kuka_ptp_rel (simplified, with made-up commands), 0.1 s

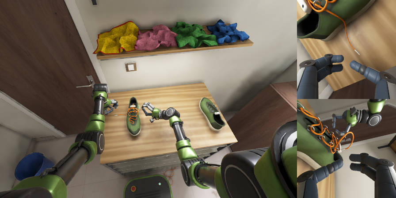R joints 1 4 79 51 -63 -68, 608 -38 1017, 59 81 3, 9 -10 99, 13, tips 0 -16 129, 12 14 131, -12 14 131. L joints -2 32 60 -10 -107 -49, 655 176 970, 19 -34 -92, -64 67 -38, 13, tips 0 16 130, 12 -14 131, -12 -14 131. Torso joints 790. Base. Camera 108 -11 1787, 59 -9 -80, -15 -99 0

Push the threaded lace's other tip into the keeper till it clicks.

R: PTP_REL {A1 0.23, A2 0.58, A3 0.01, A4 -0.09, A5 -3.47, A6 4.78}
R: GRIP(13.5)
L: PTP_REL {A1 -1.49, A2 -0.27, A3 -0.53, A4 -4.45, A5 3.73, A6 -6.41}
L: GRIP(13.0)
